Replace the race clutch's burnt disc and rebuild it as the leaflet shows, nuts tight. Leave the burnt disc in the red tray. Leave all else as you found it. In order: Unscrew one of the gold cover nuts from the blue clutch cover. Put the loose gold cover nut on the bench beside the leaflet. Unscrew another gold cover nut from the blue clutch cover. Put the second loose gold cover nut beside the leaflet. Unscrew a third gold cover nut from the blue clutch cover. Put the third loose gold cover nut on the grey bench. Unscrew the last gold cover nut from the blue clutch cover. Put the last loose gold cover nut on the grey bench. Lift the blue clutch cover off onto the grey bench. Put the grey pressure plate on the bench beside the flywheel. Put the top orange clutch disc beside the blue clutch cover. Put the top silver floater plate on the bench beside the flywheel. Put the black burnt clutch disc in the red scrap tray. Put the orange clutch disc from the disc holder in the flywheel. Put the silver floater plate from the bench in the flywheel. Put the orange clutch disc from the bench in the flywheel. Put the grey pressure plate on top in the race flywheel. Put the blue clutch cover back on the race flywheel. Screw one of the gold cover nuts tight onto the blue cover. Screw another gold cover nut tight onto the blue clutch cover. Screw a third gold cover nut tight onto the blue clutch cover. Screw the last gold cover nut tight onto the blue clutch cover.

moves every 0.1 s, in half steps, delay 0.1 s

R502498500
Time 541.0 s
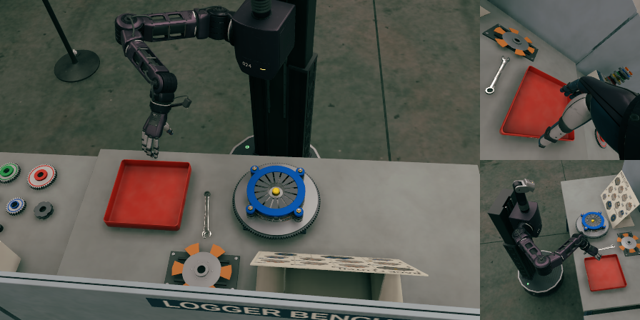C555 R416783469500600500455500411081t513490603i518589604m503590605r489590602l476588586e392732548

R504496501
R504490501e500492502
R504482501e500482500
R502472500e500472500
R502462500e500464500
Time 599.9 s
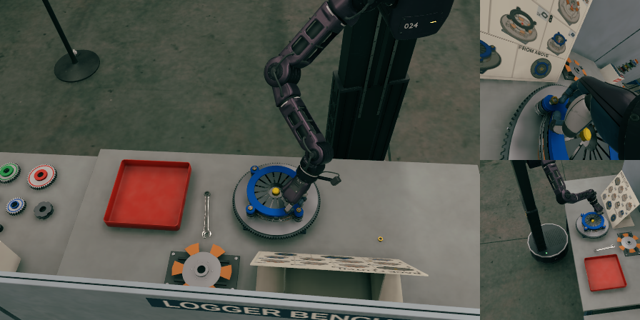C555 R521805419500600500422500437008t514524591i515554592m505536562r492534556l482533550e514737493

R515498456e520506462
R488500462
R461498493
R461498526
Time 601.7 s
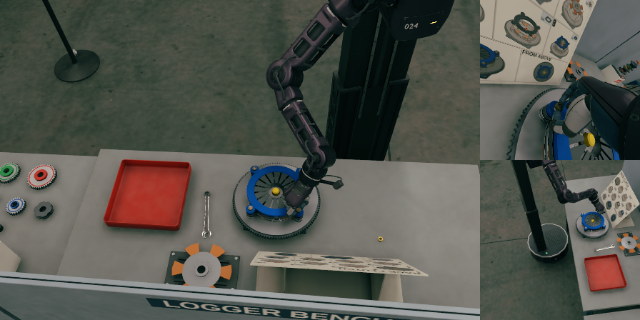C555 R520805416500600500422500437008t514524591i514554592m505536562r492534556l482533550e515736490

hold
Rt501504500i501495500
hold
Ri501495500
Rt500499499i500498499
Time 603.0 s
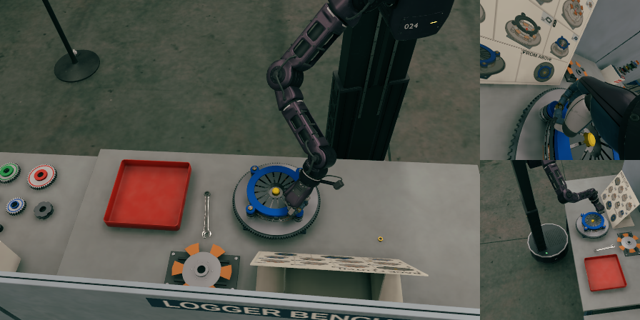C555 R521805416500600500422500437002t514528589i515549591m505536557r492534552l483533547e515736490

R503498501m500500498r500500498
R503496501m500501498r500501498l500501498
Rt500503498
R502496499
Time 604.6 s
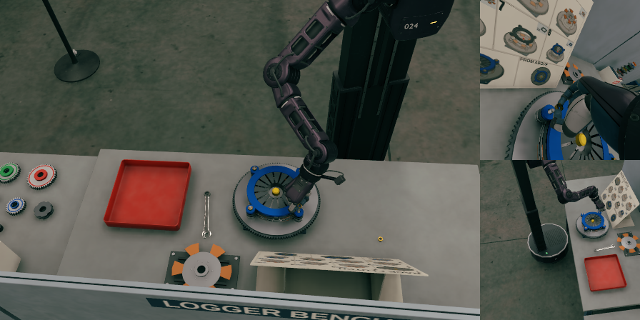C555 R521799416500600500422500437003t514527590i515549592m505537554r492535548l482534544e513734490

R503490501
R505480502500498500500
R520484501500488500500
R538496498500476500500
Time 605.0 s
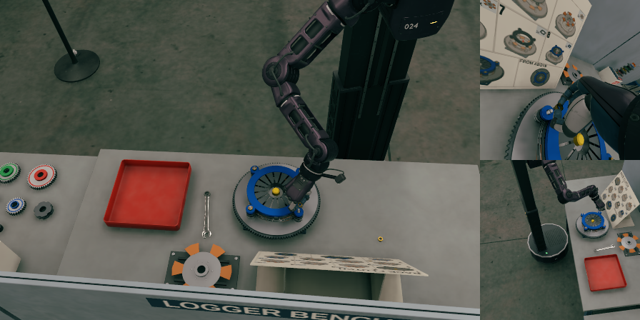C555 R521797416500600500423500436003t514527590i515549592m505537554r492535548l482534544e512733491

R550504496500470500500
R552504495500468500500
R552506497500466500500
R550506496500466500500e499498492
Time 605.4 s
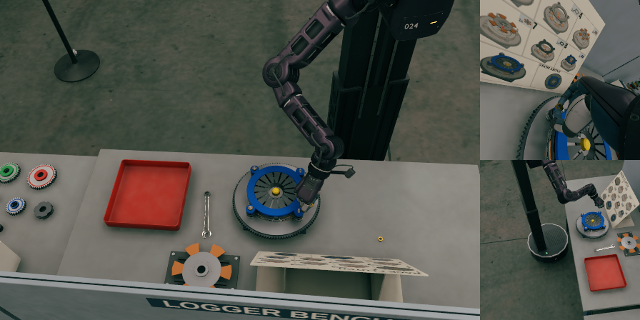C555 R530797415500600500437500422003t514527590i515549592m505537554r492535548l482534544e512734490

R548508497500468500500e501498491
R547512493500470500500
R553534486500480500500
R555554477
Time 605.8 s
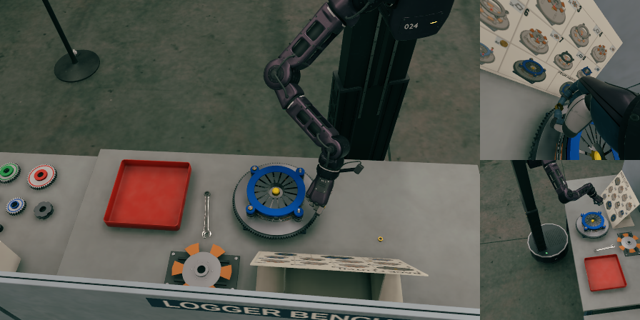C555 R540801413500600500456500410003t514527590i515549592m505537554r492535548l482534544e515735488

R558568472
R555574470t501506498i501495497l500501500
R553578471i501494497l500501499
R546578474t501507497i501493496r499501499
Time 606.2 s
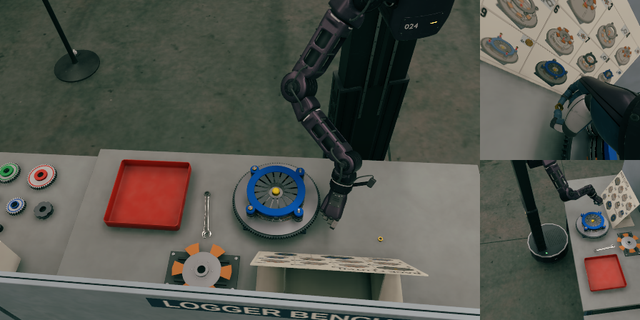C555 R549813408500600500456500410003t514527590i515549592m505537554r492535548l482535544e525742484

R534576483t501508497i501492496
R520572490500500500500t502509496i502491495m500501499
R507554497
R502530499t501509496
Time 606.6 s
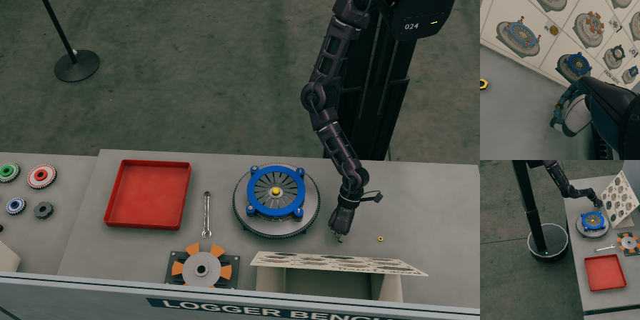C555 R555828405500600501456501410003t515528590i516548592m505538553r491536547l482535543e541748478

hold
R501502502t500506498i501494497
Rt500503499i500496498
Rm500499501
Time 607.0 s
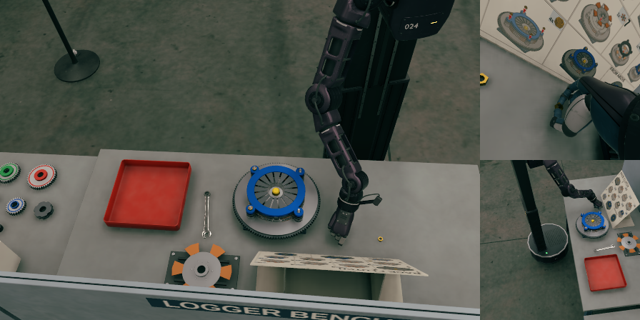C555 R555830405500600500456500410003t515528590i516548592m505538553r491536547l482535543e543749478

hold
Rt500502499i500498499
Rt500501500i501500500m500501499
Rt500498500i500502500m500501499
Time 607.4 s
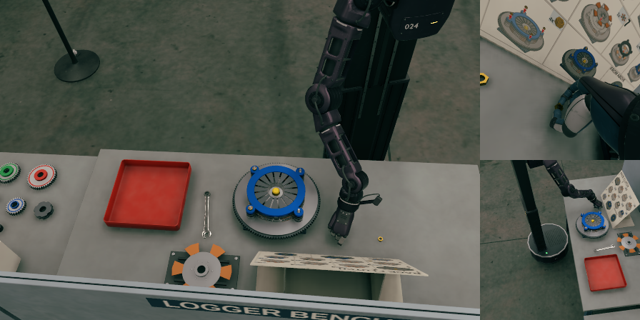C555 R555830405500600500456500410004t515527591i515549592m505538553r491536547l482535543e543749478

Rt500496500i500504500
Rt499492501i499509500m500499502r500500501l500500501
Rt499493500i499510499m500499506r500498505l500500503
Rt500498500m500498506r500499503l500499503
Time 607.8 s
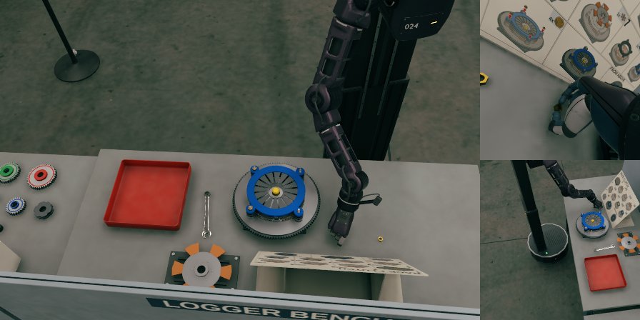C555 R555830405500600500456500410012t514521591i515555592m505538554r491536548l482535543e543749478

Rm500499506r500498505l500499503
Ri499499500m500500504r500499504l500499502
Rm500500503
Rl500500501
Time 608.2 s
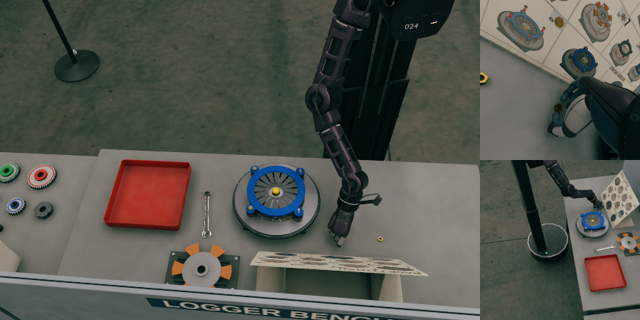C555 R555830405500600500456500410015t515521591i514560591m505536561r491534554l481534547e543749478

Rm500500501r500500501l501500501
R503498501r500500501
R503494501l500500501
R501490502l500500501
R501482502
R500470500e474490504
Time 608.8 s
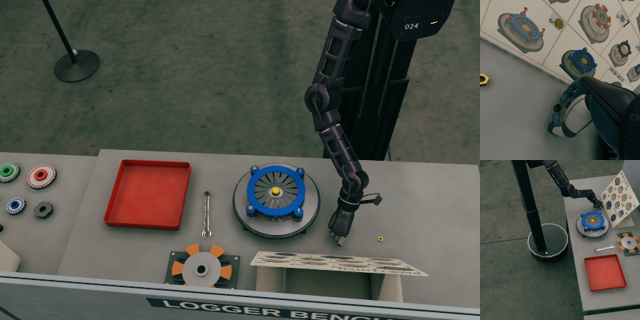C555 R555829405500600500456500410014t515521591i514558591m505536562r491534555l481534549e542749478

R500454500e464486505
R502454499
R503470501
hold
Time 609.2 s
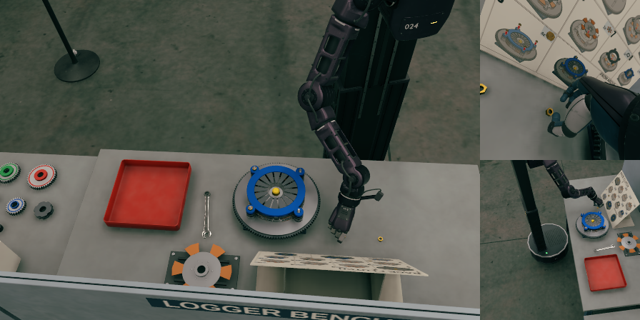C555 R555822405500600500456500410014t515521591i514558591m505537562r491534555l482534549e537747479

hold
hold
R497468503t499503499i500498500l501499501
R488436509t501511496i502490496m500500499r500500499l501499500
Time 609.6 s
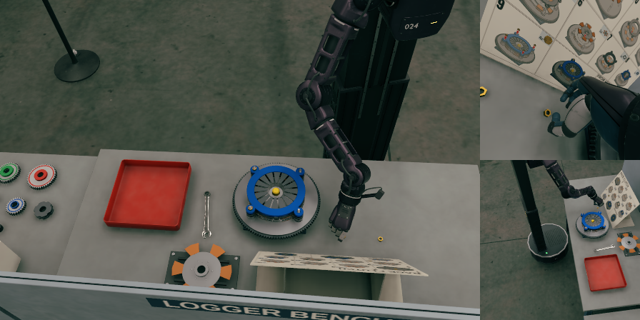C555 R555820405500600500456500410014t515521591i514558591m505537562r491534555l482534549e535746480

R467416521t500504499i501496499m500500501r501500500l501499501
R447416535t501512495i502489495m500500498r500500498l500500499
R430422540t500498501i500499501m500500501r500500501l500500501
R419432540t501506498i501492498m500500498r500500498l500500499e408436535
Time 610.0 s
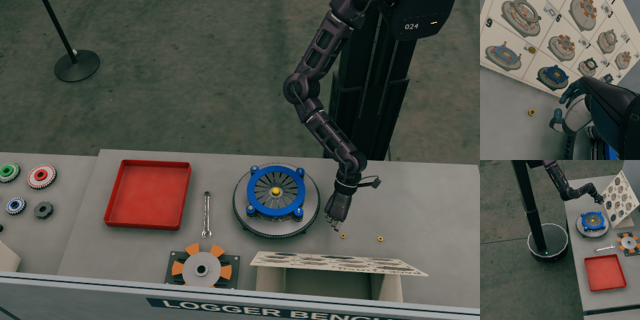C555 R548805409500600500456500410000t515531588i516549588m505536561r492534554l482533549e520739486

R408454533500498500500t500493503i499506504m500500501r500500501l500500501e416430532
R398474524500496500500m500500501
R391492516500494500500
R389500512500494500500t499497501
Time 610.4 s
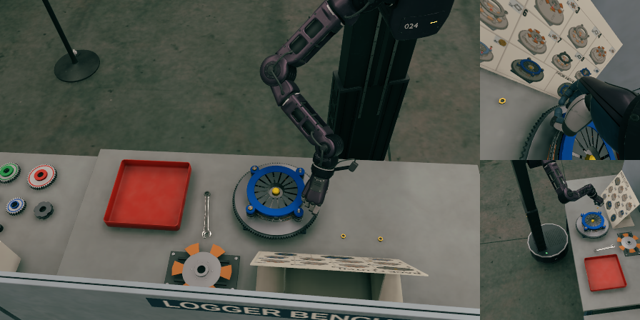C555 R532798415500600500457500410004t515527589i515552591m505536561r492534555l482533550e509730491

R387504511500496500500
R387504511500496500500
R386502509500496500500
R386502509500494500500
